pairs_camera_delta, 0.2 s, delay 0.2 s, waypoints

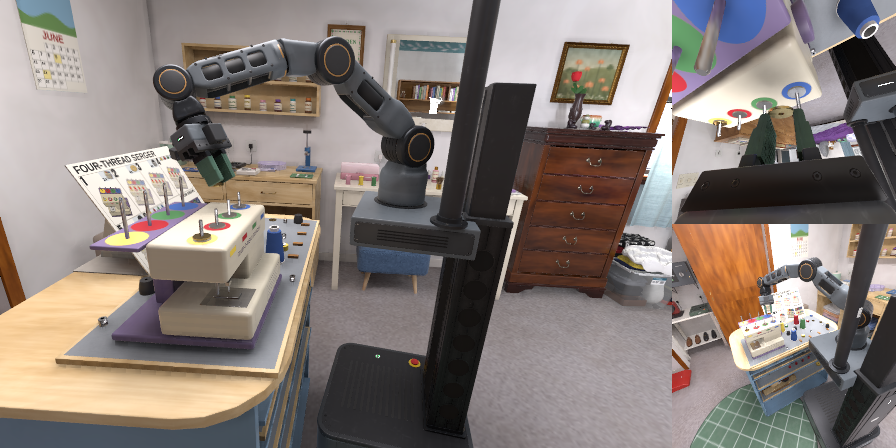R -238 -98 661, 42 90 12, 39 -29 87, 25. Base. Camera 406, 5 -94 -33

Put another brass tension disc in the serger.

position x=+32 y=+20 z=-90 rotation rx=+0.8 ry=-17.6 rz=-6.3 grip=-9 | base forward=+0 left=+0 turn_left=+0.0
